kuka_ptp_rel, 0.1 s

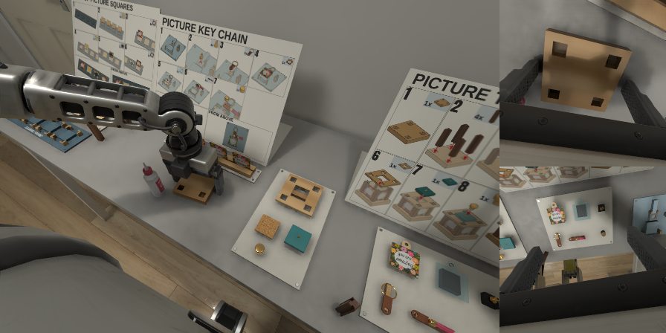R joints -23 133 31 113 -54 76 -141, 379 -270 265, 0 0 -100, 0 -100 0, 110. L joints 79 69 -105 119 -106 71 -121, 349 287 10, 0 0 -100, 9 -100 0, 110. Torso joints 379. Base. Head 25 50. Camera 110 32 462, 58 27 -77, 42 -91 0

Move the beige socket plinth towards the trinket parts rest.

L: PTP_REL {A1 -0.01, A2 0.12, A3 0.01, A4 -0.02, A5 0.01, A6 -0.02, A7 -0.14}
